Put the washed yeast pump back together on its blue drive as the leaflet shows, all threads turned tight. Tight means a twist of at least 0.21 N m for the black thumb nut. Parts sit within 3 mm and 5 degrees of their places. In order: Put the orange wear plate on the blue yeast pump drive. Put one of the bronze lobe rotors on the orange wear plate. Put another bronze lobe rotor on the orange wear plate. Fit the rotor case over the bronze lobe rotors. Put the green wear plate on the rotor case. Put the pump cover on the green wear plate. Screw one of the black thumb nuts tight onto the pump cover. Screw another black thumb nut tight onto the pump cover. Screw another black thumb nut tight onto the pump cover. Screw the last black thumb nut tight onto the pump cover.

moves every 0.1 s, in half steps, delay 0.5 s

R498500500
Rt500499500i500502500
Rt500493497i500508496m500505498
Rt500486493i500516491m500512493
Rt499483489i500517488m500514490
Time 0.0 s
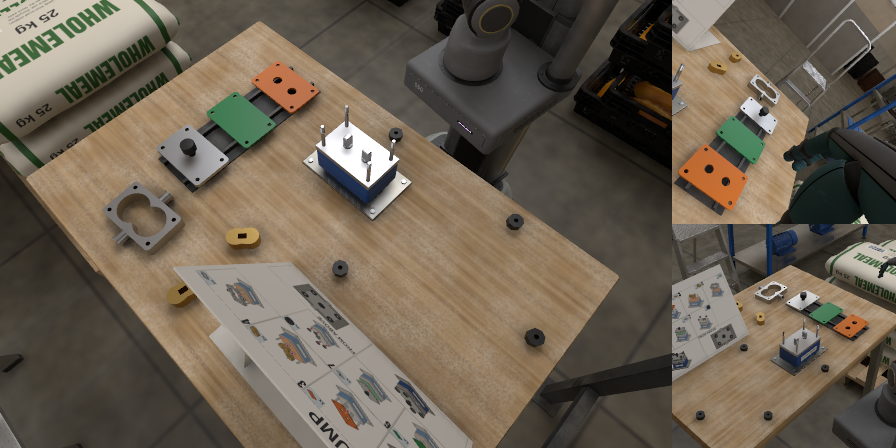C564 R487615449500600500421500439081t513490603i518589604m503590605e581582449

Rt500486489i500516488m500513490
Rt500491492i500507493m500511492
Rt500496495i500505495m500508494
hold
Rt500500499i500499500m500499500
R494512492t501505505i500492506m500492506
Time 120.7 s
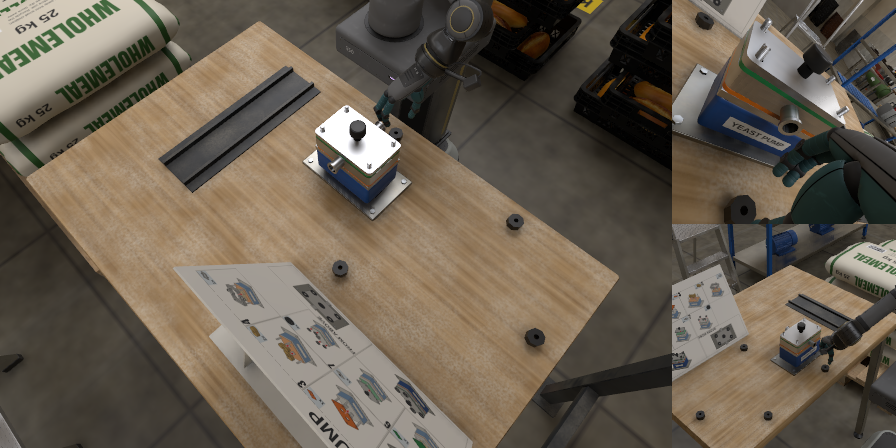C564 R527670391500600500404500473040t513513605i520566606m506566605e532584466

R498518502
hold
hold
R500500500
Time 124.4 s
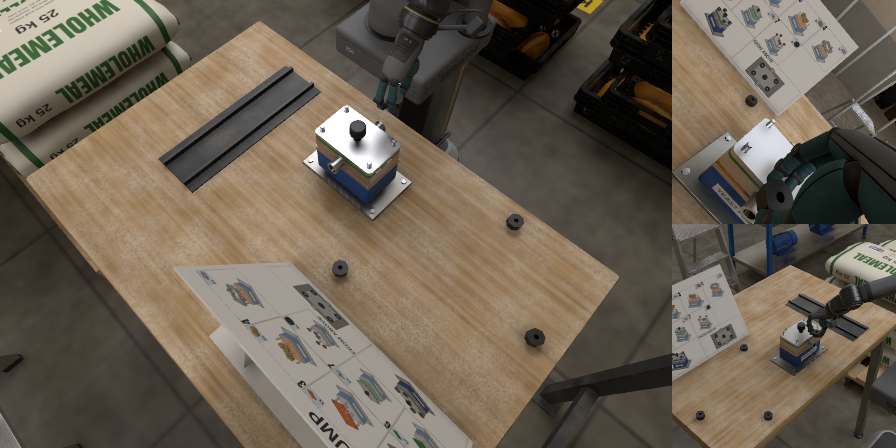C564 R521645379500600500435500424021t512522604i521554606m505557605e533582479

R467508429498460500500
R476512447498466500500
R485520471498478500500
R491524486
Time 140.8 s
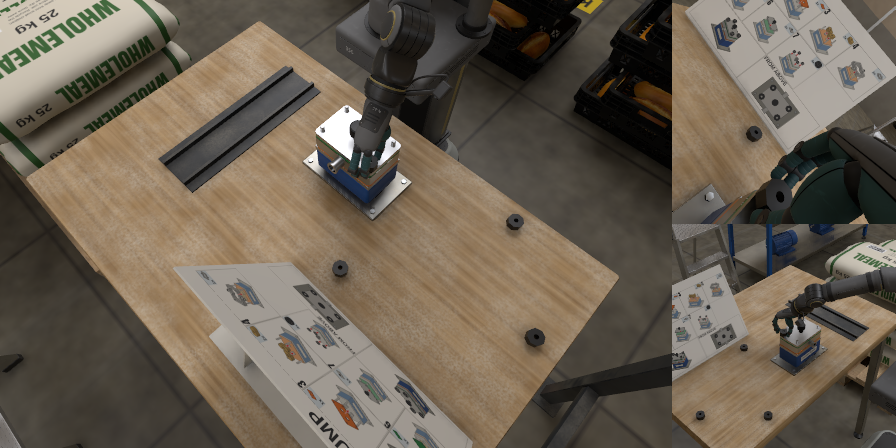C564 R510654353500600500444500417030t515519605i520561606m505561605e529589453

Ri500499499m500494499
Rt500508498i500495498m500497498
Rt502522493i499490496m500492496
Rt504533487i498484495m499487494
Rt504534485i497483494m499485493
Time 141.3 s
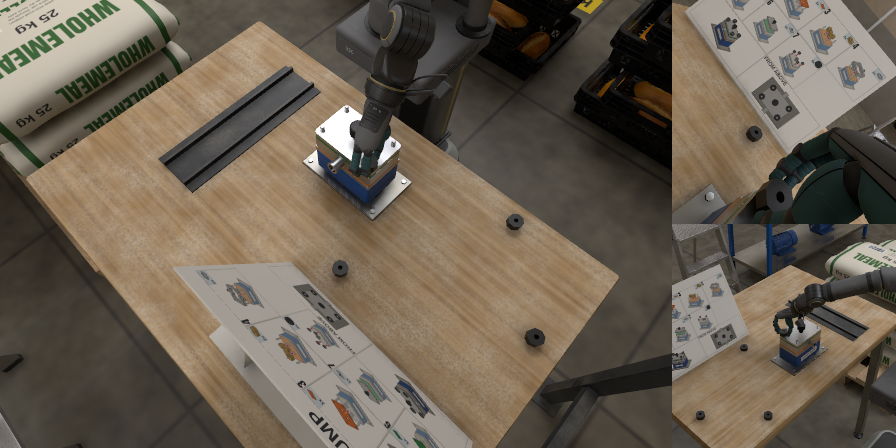C564 R510654353500600500444500417025t513520605i520557606m505558606e529589453

hold
hold
R496498502500516500500t504532486
R496498502500534500500
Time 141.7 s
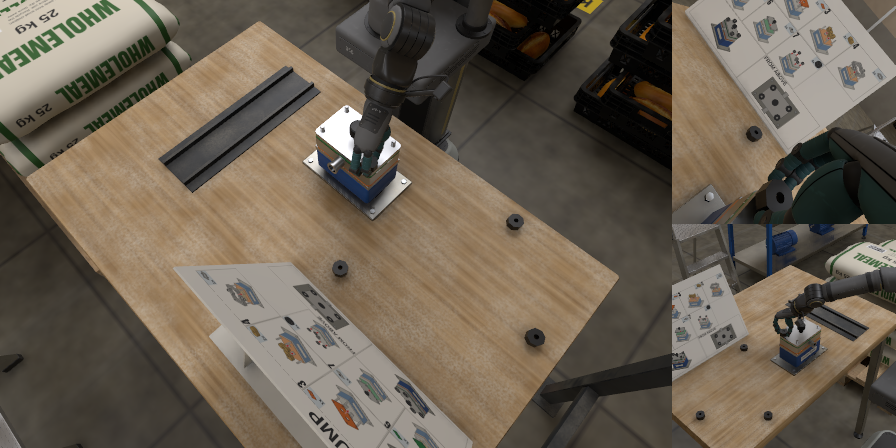C564 R510654353500600500444500417022t513521604i520555605m506556605e529589452

R496498502500546500500
R496498502500548500500
R496498502500548500500
R494498502500548500500
R494498504500538502500t510532486m499483493
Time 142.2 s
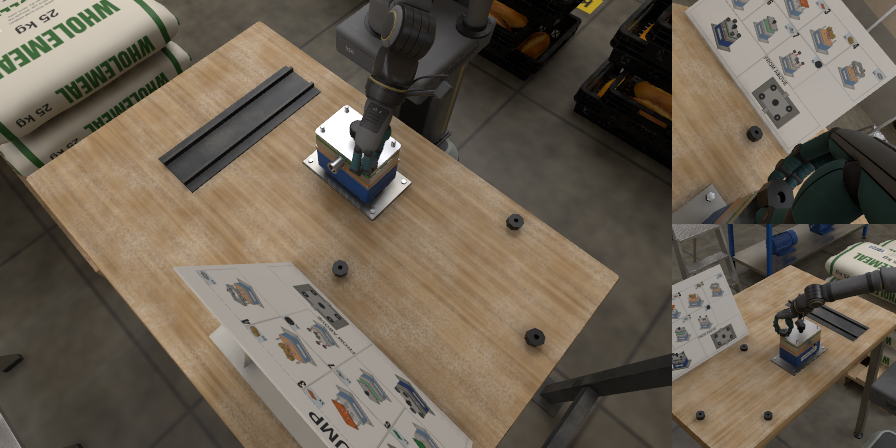C564 R510654353500600500442500419020t513523604i520554605m505556605e530589452

R494498504500528500500
R494498504500520500500
R496498504502518500500
R496498504502518500500t512532485m498482492
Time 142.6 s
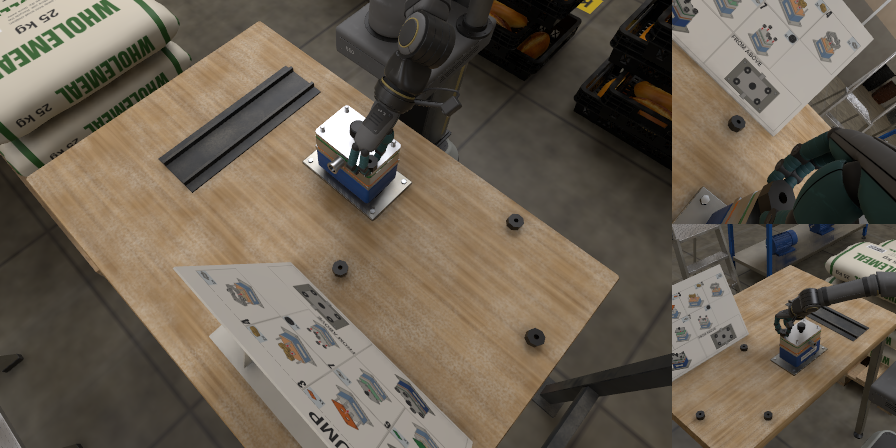C564 R511654353500600500421500438020t508523604i520553605m506557605e533591449

R496498504502518500500
R496498506500518500500
R496498506500516500500t513532485
R496498504500518500500
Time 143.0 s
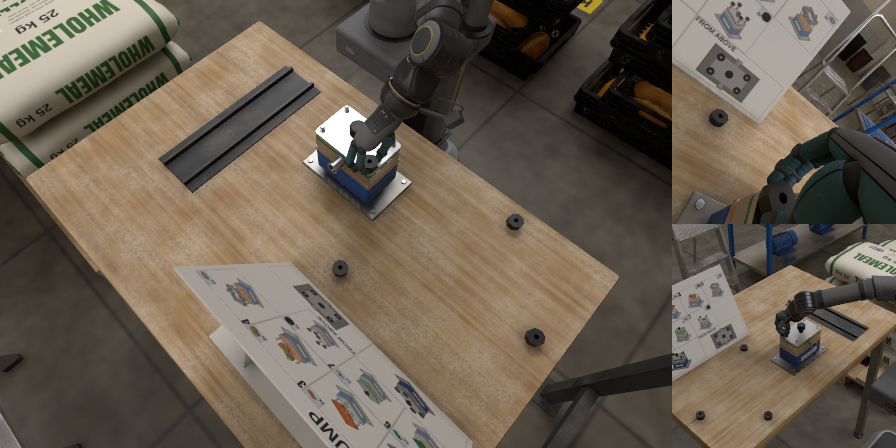C564 R510654353500600499411500454020t508523604i520553605m507557605e535594445

R496498504500518500500t514532485
R496498504500518500500
R496498504502518500500
R496498504502518498500
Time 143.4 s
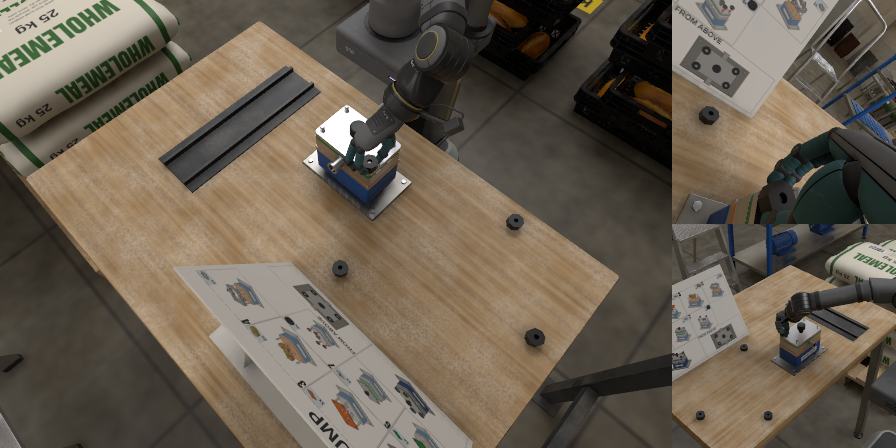C564 R510654353500600500407500464020t508523604i520553605m507557605e536595443

R498498504500518500500
R498498504500518500500t514533485i497484494
R498498504500518500500
R498498504502518498500
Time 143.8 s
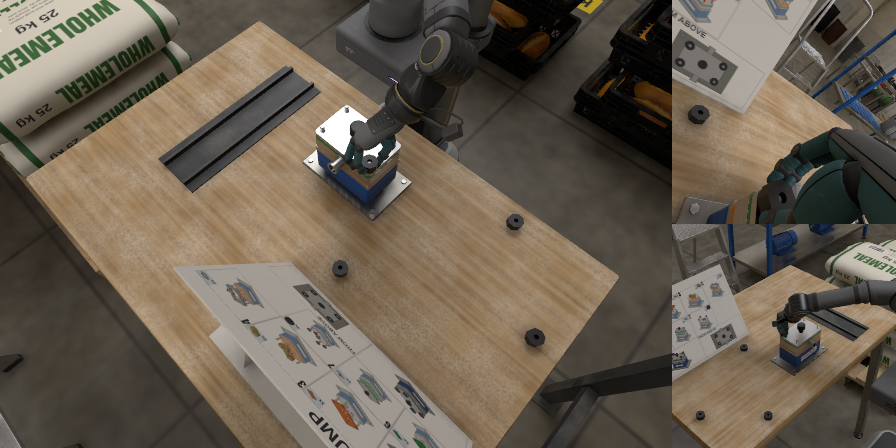C564 R510654353499600499404499473020t510523604i520553605m507557605e537597441

R498498504500518498500
R498500504500518500500t515533484m497481492
R498498502500500500500
hold
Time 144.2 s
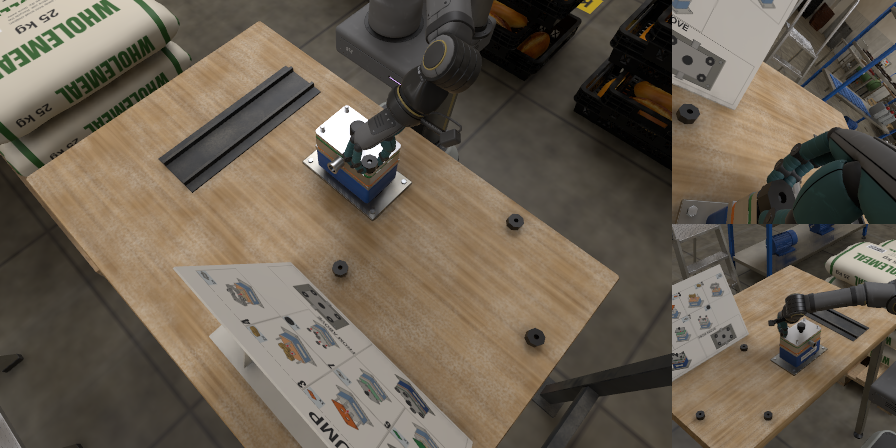C564 R510654353499600499402499483020t510523604i521553605m507557605e537599439

Rt516533484
hold
hold
R500498502500514500500i496483493m500483492
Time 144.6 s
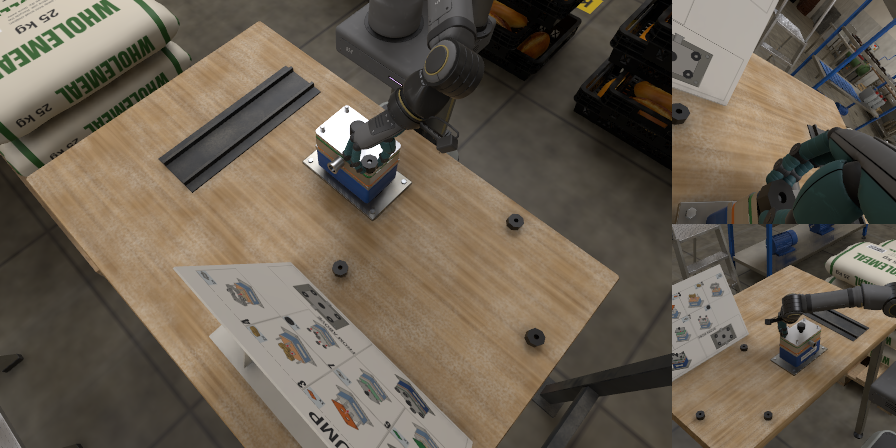C564 R510654353500600499400500492020t510523604i521553605m507558605e537601436

R500498502500528500500
R500498502500538500500
R498498502500540498500
R498498502500540498500t516533484
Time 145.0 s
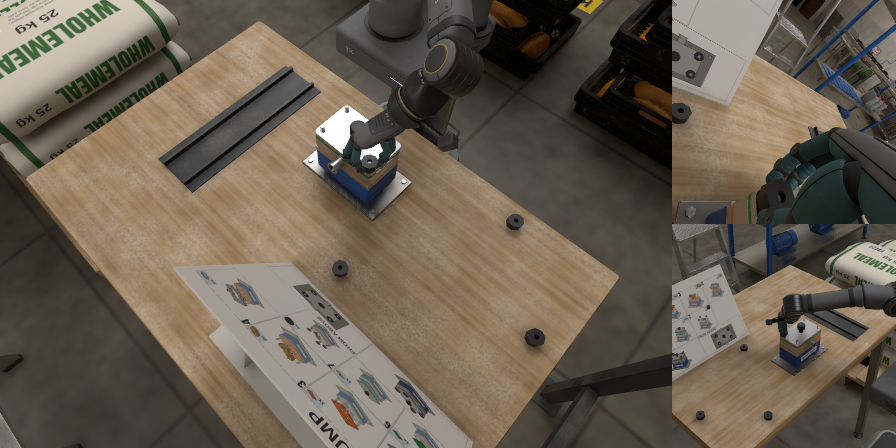C564 R510654353500600500401500489020t511523604i522553605m504557605e537601437

R498498502500540500500
R498498502500540500500
R500498508500538500500t495526487m500481492
R508496508500524498500t490509496i497488495m500484493
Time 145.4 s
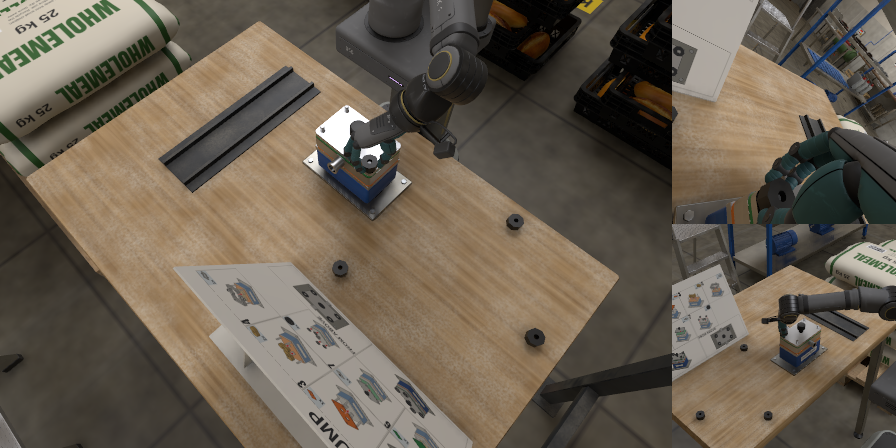C564 R510654353500600500400500504019t511523604i523553605m505557605e538604434

Rt490506498
Rt491507498i497487495m498485494
Rt491508497i497487495m498484494
Rt491509496i497486495m498484493
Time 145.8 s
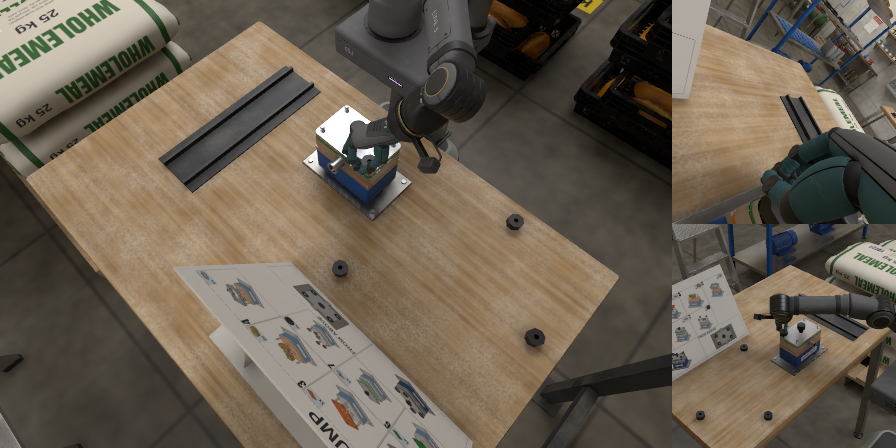C564 R509654352500600499404500528000t528546595i520547603m505554604e537613427

R502498504500500500500i497485494m498483492
R502498502t491509495
Rt492510495i498484493m496484492
hold
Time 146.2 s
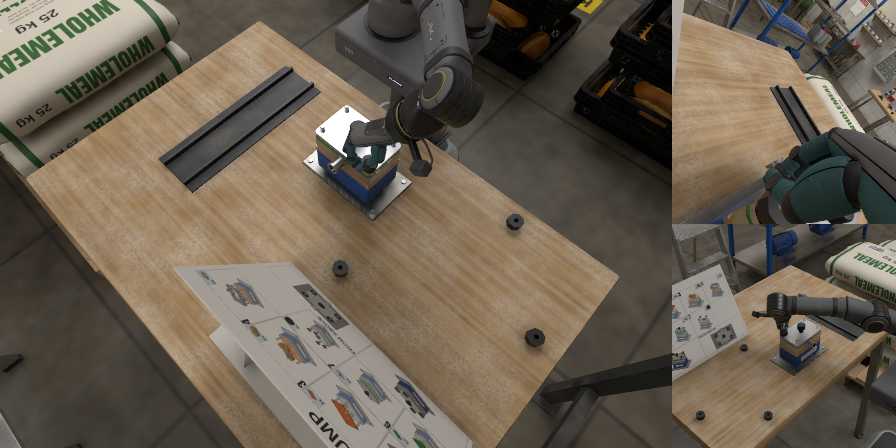C564 R508654352500600499407500536000t526547596i519547604m506552605e535619424

Rt494510494m497488494
Rt495509494
Rt496503498i503489495m499492496
R514494503t492486505i505503500m502503499
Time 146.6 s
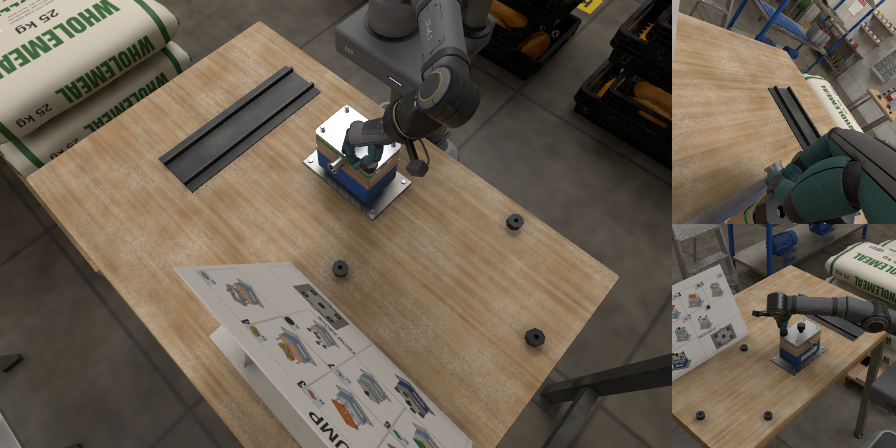C564 R507654353499600500407499536000t523548597i516544604m507547603e535619424

Rt491469507i502516502m503515501
R510494502t491467507i501521502m501516501
R506492502t489467506m502516501
R508490504t490469504m501508500
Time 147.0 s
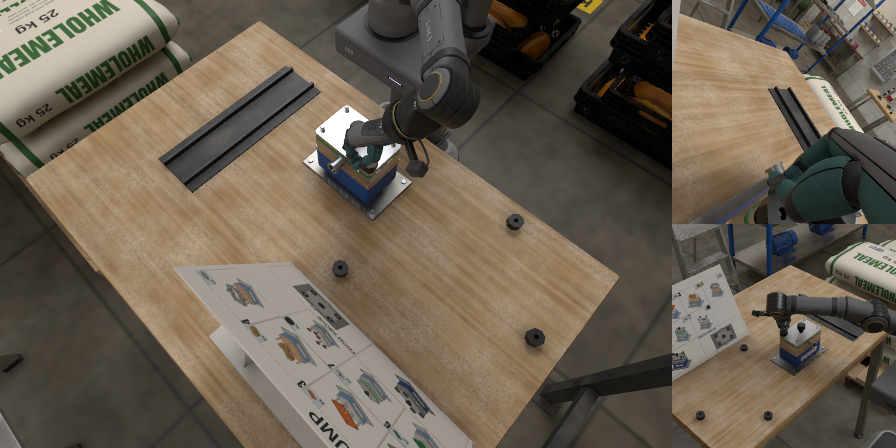C564 R507654352499600499407499536000t522548597i514544604m502547604e535619424

R510476502t488468503i501503500m501502500
R508468504t485469502m500499500e489542482
R498470504t492493501i501500499e485544483
Rt498506501e492526490
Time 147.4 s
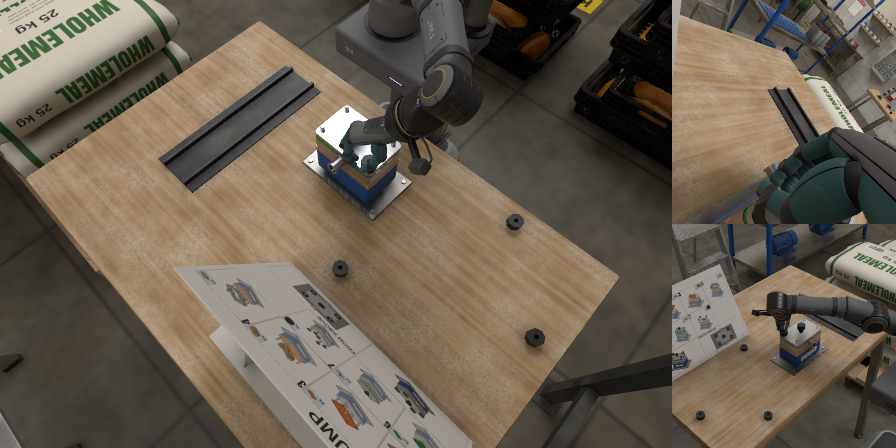C564 R508653352499600499407499536014t524534600i518561606m505561605e535619424

Rt502511501
R498498502
Rt502505500
hold
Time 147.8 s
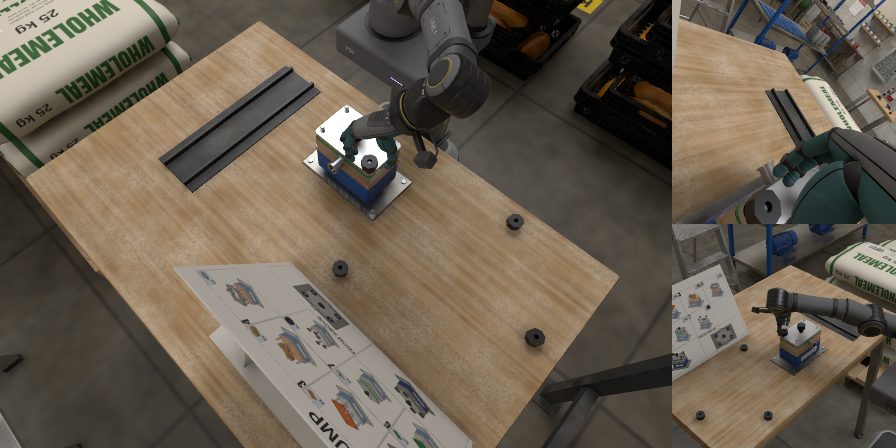C564 R509649353499600499407500536051t512502603i519566606m506566605e534623422

hold
hold
hold
hold
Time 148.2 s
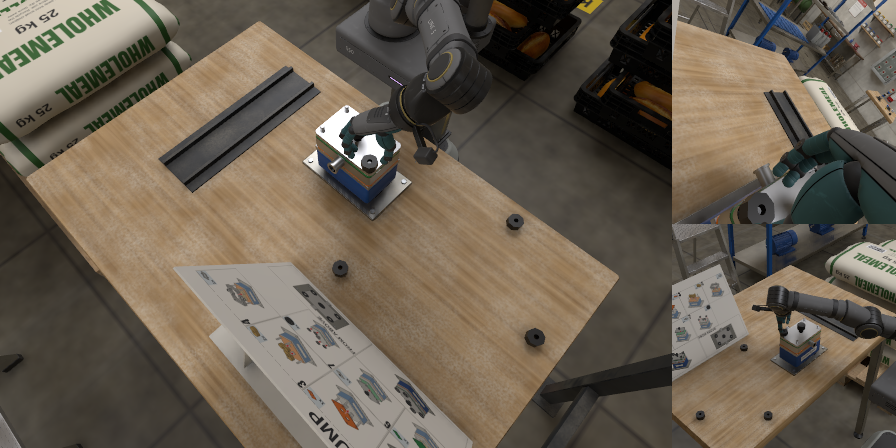C564 R509648353500600499407500536041t512511604i520566605m506565605e533626421

hold
hold
R500496502
R500494502
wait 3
R498496500500490500500e515448521
R498496500500480500500e522414539
R502496504500470500500
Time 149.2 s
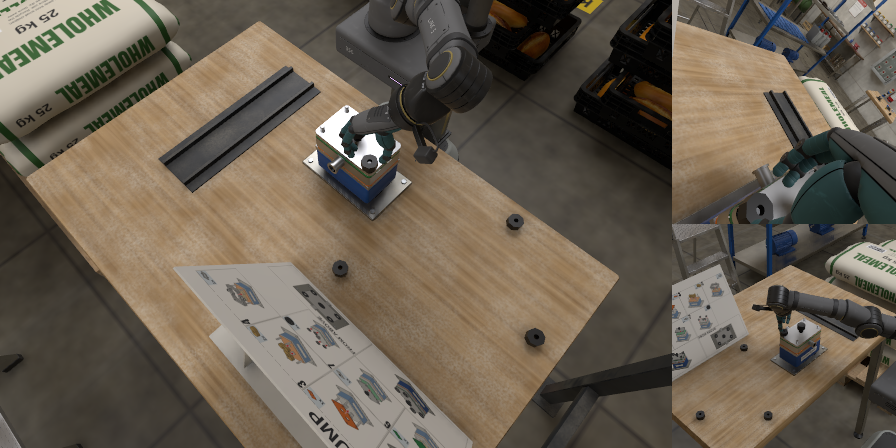C564 R509647353500600499407500536040t513513604i520566605m506565605e533626421

R502498504500464500500
R502498502500458500500
R500496500500456498500
R502494498500456498500
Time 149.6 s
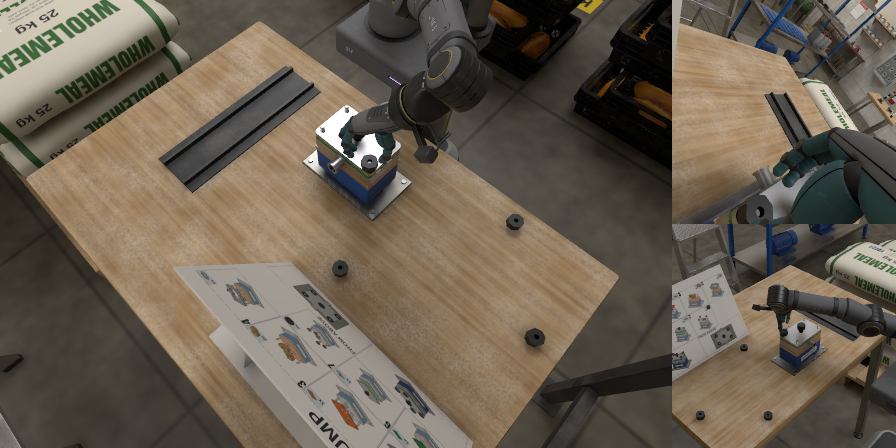C564 R509647353500600500405500533040t513513604i520566605m506565605e533624422

R504492496500456500500
R506490494500454500500
R508490494500454500500
R506492494498456500500
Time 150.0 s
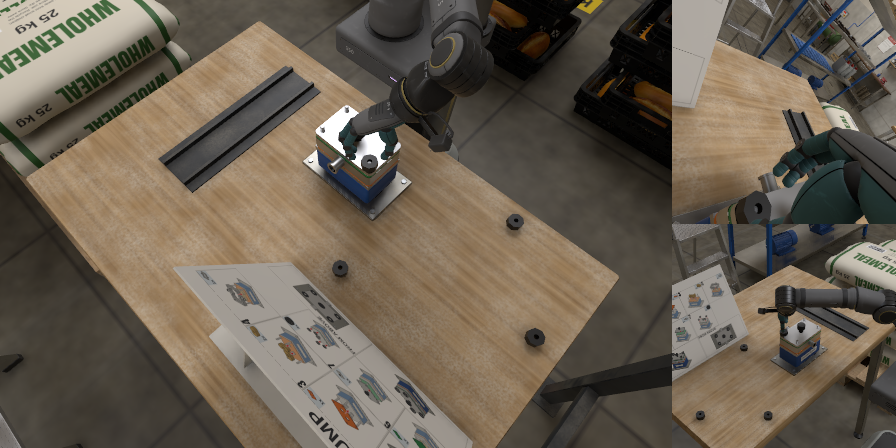C564 R509647353500600500400500510040t513513604i520566605m506565605e537608431

R506492494498456500500
R506492494500456500500
R506492494500456500500
R508492494500456500500
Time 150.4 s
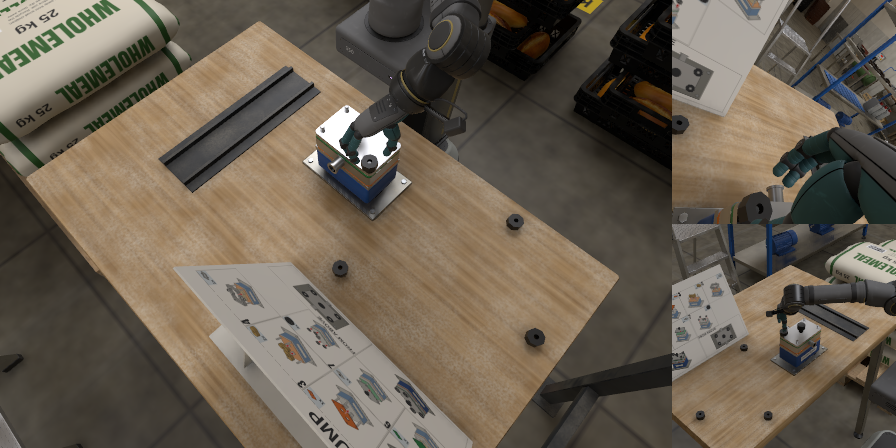C564 R510645352500600500402500481040t513513604i520566605m506565605e537600437

R506492494498456498500
R506492494500456498500
R506492494500456500500
R506492494500458500500
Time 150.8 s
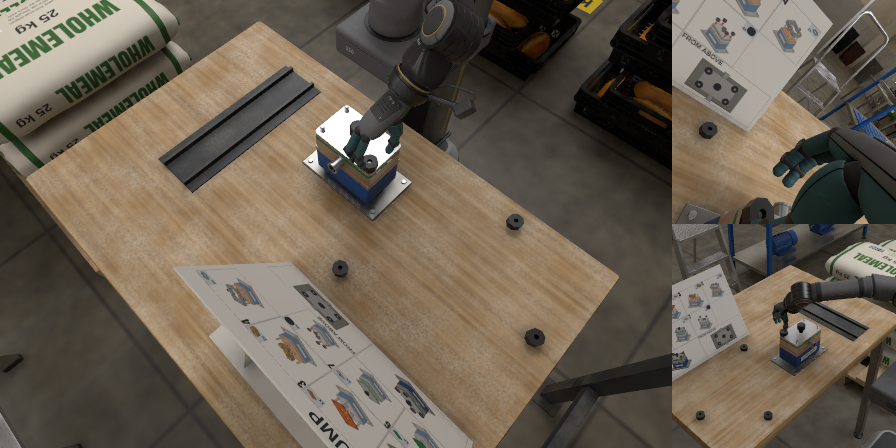C564 R512644351500600500411500455040t513513604i520566605m506565605e535595443

R504494494498464500500
R502496496500474498500
hold
R498498500500496500500
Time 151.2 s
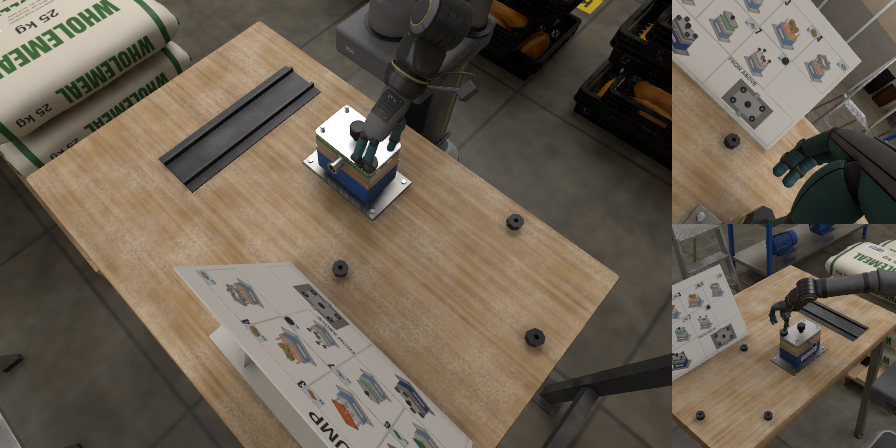C564 R514643349500600500427500432040t513513604i520566605m506565605e533592447

hold
hold
hold
B500505500
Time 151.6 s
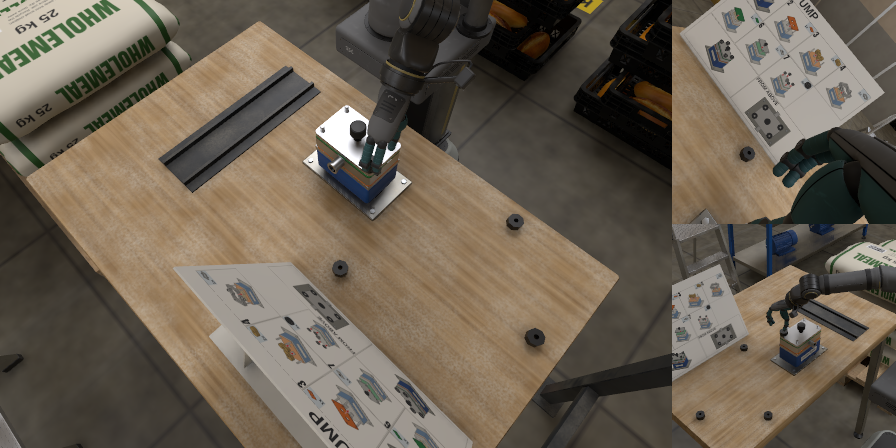C564 R515642348500600500443500418040t513513604i520566605m506565605e531590450

B500514500
B500525500
B500535500
B500545500
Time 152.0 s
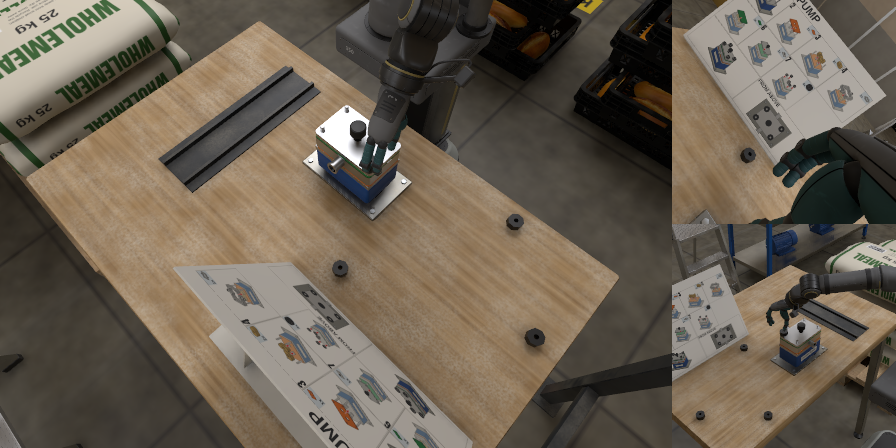C564 R515642348500600500444500417040t513513604i520566605m506565605e531590450

B500553500
B500560500
B500565500
B500568500
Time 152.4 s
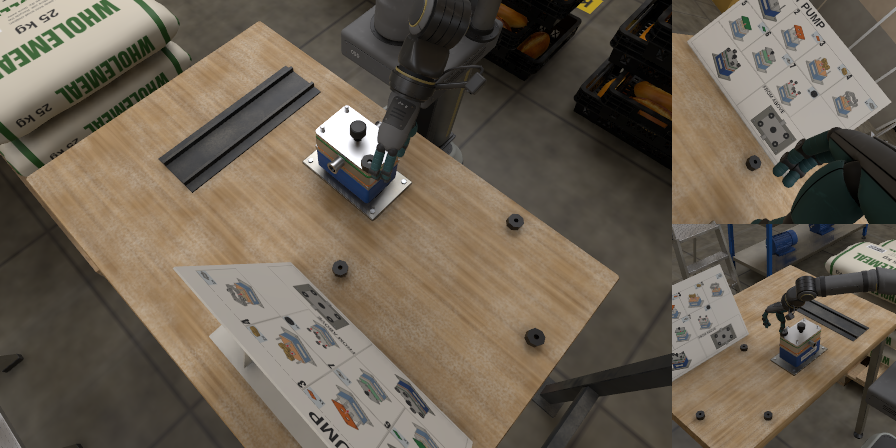C564 R519642343500600500443500418040t513513604i520566605m506565605e534590446

B500570500
B500570500
B500569500
B500565500
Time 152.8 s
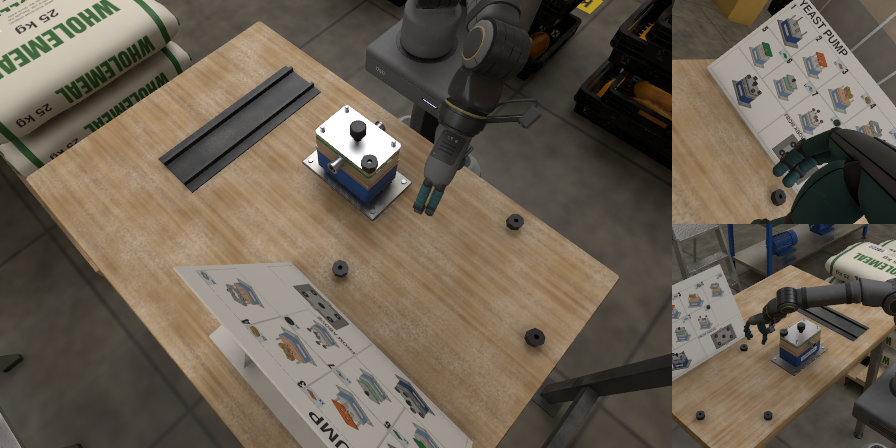C564 R536642327500600500443500418040t513513604i520566605m506565605e550590431

B500559500
B500551500
B500543500
B500534500
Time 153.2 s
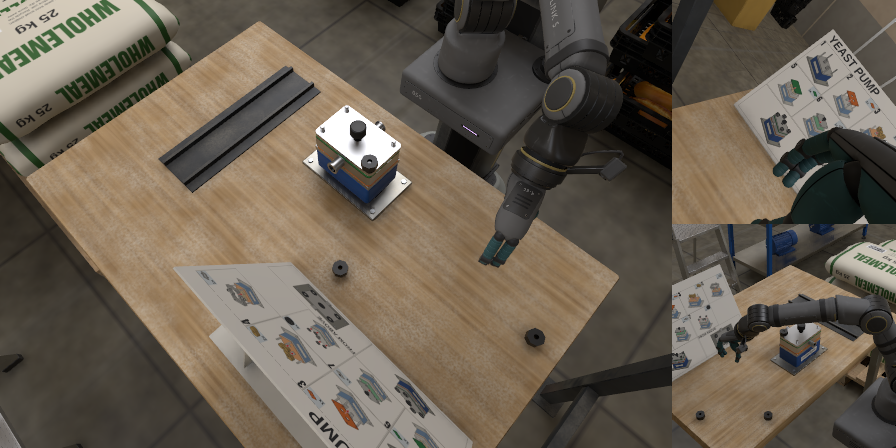C564 R557642307500600500443500418040t513513604i520566605m506565605e570590411

B500523500
B500512500
hold
hold
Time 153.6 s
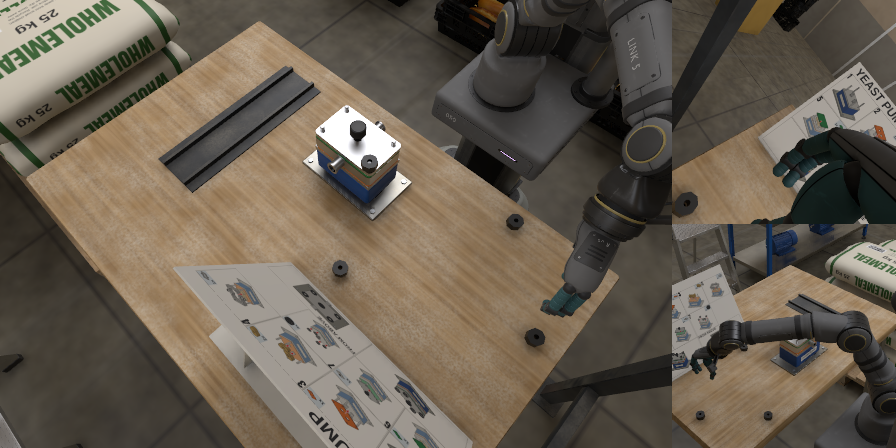C564 R574642290500600500443500418040t513513604i520566605m506565605e588590394

hold
hold
R498520500500496500500
R494542500500492500500
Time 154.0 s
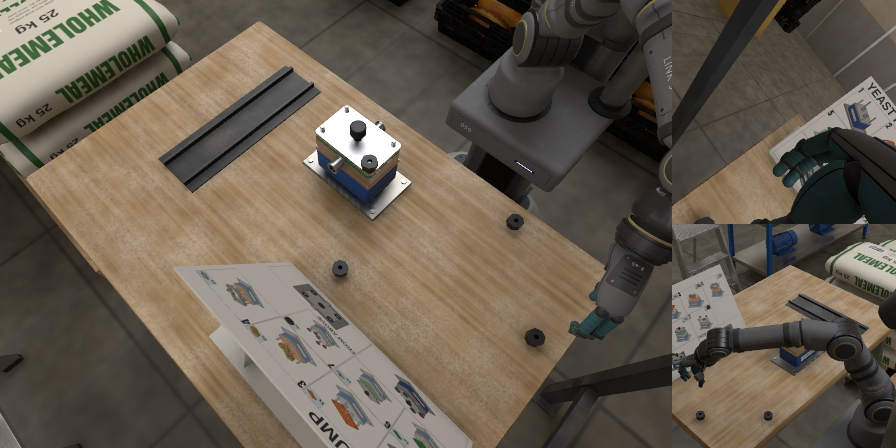C564 R580642284500600500443500418040t513513604i520566605m506565605e596590387

R492570498500488500500
R492586496500486500500
R494594498500486500500
R494592498500486498500
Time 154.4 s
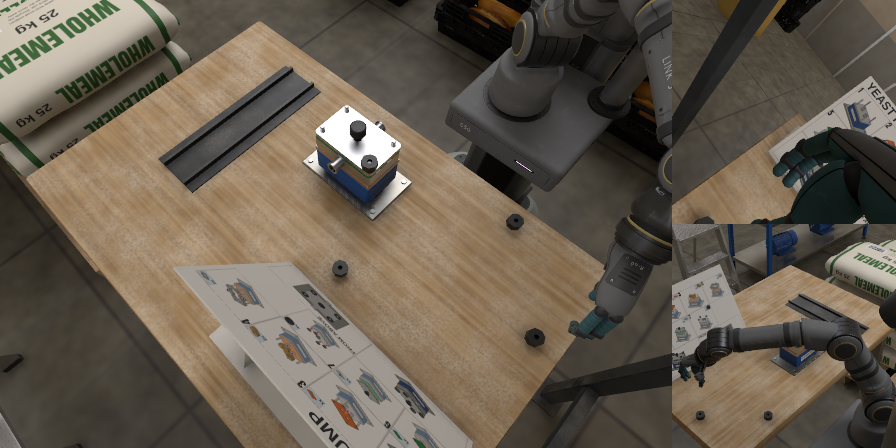C564 R580642284500600500443500418040t513513604i520566605m506565605e596590386

R494576500
R496556500
R498530500
hold
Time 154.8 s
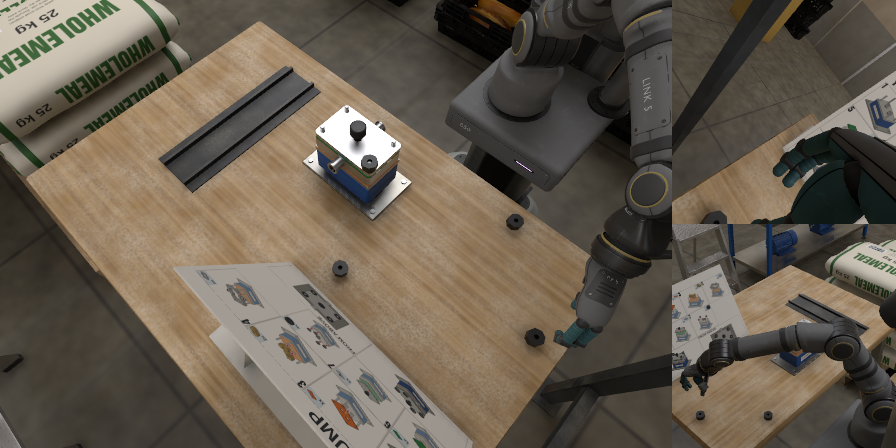C564 R579655284500600500450500414040t513513604i520566605m506565605e595591385

R498502502
hold
hold
R498514502
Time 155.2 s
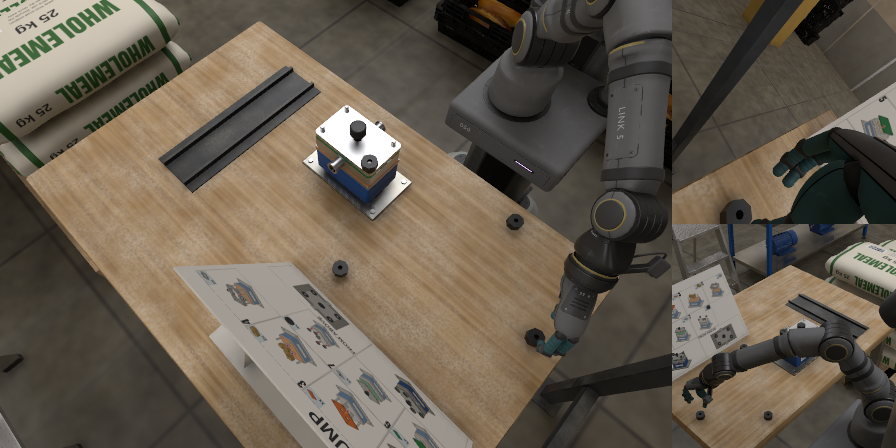C564 R578669284500600500454500411040t513513604i520566605m506565605e594593382

R498532504500500502500
R498548504
R498550504
R496546502
R498538502
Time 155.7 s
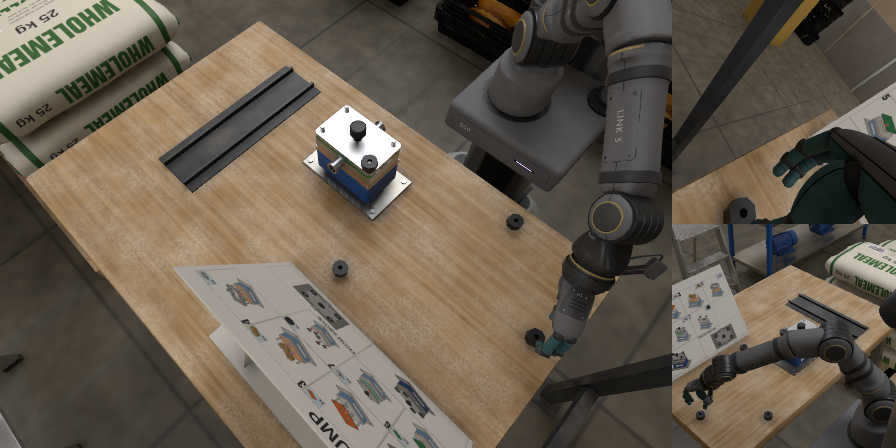C564 R578670284500600500454500411040t513513604i520566605m506565605e594594381

R498526500
R498518500
hold
hold
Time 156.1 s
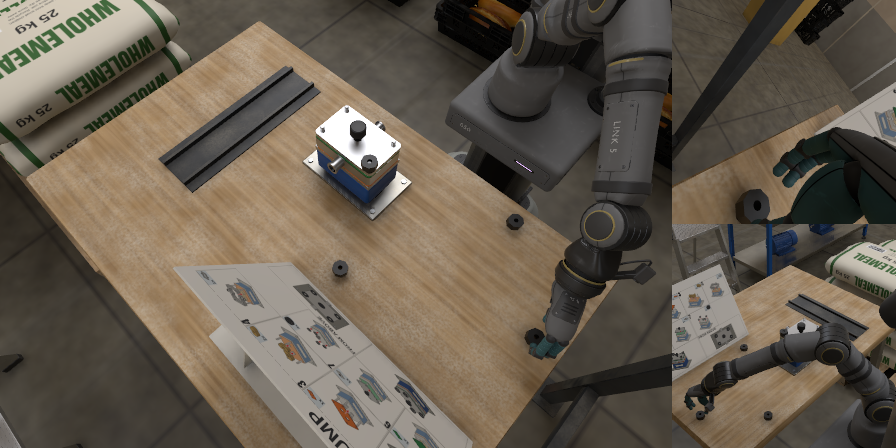C564 R578677284499600500454500411040t513513604i520566605m506565605e595595379

hold
hold
hold
hold
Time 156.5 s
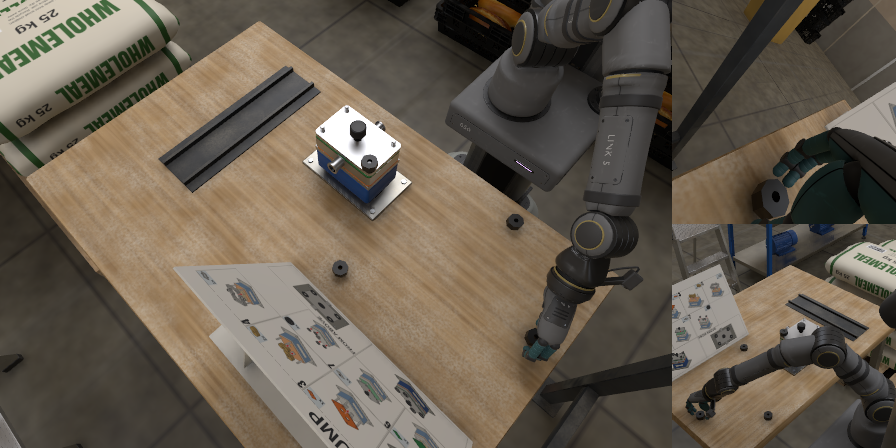C564 R578683284499600500454500411040t513513604i520566605m506565605e596597377

R500498502
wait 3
Rt500502500i500497500m500497500
Rt500504500i500495500m500495500
Rt500504500i500495500m500495500
Rt500504500i500495500m500495500
Rt500504500i500495500m500495500
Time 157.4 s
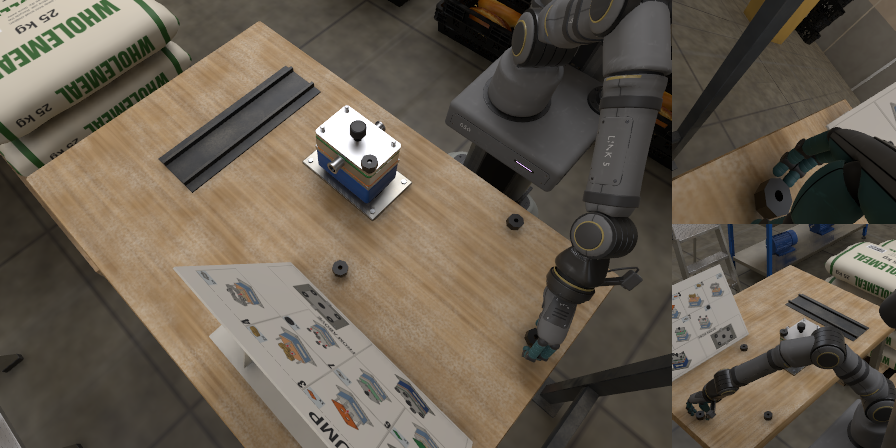C564 R578683284499600500454500411040t513513604i520566605m506565605e596597377

Rt500504500i500495500m500495500
Rt500504500i500495500m500495500
Rt500499500i500494500m500499500
Rt500503499i500498499m500499499
Rt500509498i499497499m500497498
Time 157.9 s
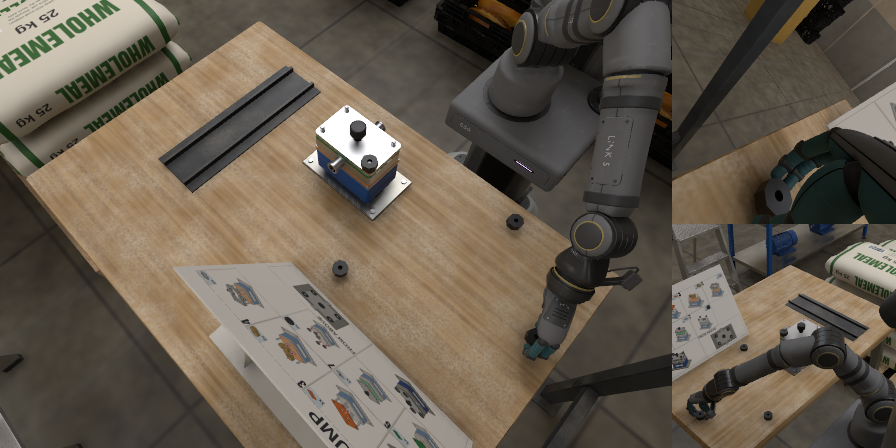C564 R578683284499600500454500411031t513517604i520560605m506560605e596597377

Rt501512497m500496498
Rt501509498m500497499
Rt501509498i500496499m500496499
hold
